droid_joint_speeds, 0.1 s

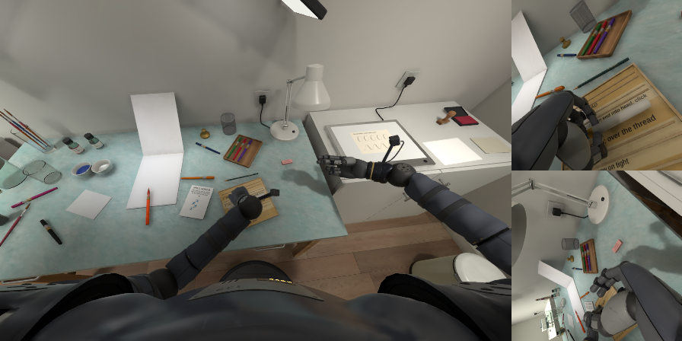R joints 11 64 -31 96 139 -41 42, 491 -238 226, 2 99 11, 71 7 -70, 31, tips 15 24 124, 23 70 125, 6 70 125, -10 40 66, -21 39 60. L joints 6 6 -47 101 -27 -89 73, 425 48 16, 1 -2 -100, -89 -46 0, 2, tips 18 -34 106, 19 -58 108, 7 -44 63, -10 -41 58, -20 -38 54. Torso joints 750. Base. Head 0 55. Camera 122 -1 700, 57 0 -82, 0 -100 0

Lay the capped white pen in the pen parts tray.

[0.00, 0.00, 0.00, -0.01, 0.00, -0.01, 0.00, 0.68, 0.000, 0.000, 0.000, 0.000, 0.000, 0.000, 0.000, 0.000, 0.000, 0.000, 0.000, 0.000, 0.000, 0.000, 0.000, -0.03, 0.00, -0.01, -0.11, -0.02, 0.11, 0.06, 1.00, 0.000, 0.000, 0.000, 0.000, 0.000, 0.000, 0.000, 0.000, 0.000, 0.000, 0.000, 0.000, 0.000, 0.000, 0.000, 0.000, 0.000, 0.000, 0.00, 0.00, 0.00]
